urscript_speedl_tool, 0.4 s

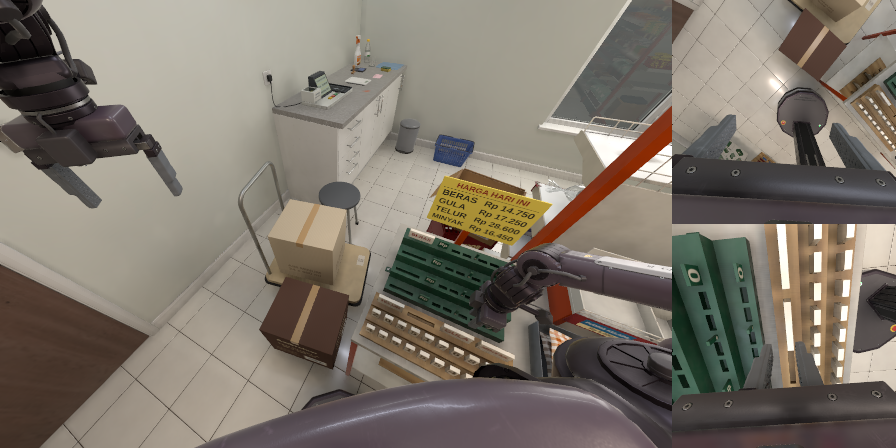R 394 656 226, 0 100 0, -46 0 -89, 26. L -322 232 275, 0 100 0, 97 0 24, 110. Base. Head -14 48. Camera 828, 0 74 67, 100 0 0

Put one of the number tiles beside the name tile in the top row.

speedl(in_tool([0.149, 0.176, 0.081, 0.00, 0.00, 0.00]), a=5) # right
rq_move(195) # right
speedl(in_tool([0.000, 0.000, 0.000, 0.00, 0.00, 0.00]), a=5) # left
rq_move(0) # left
set_base([0.000, 0.000, 0.000])
set_head([0.00, 0.00])
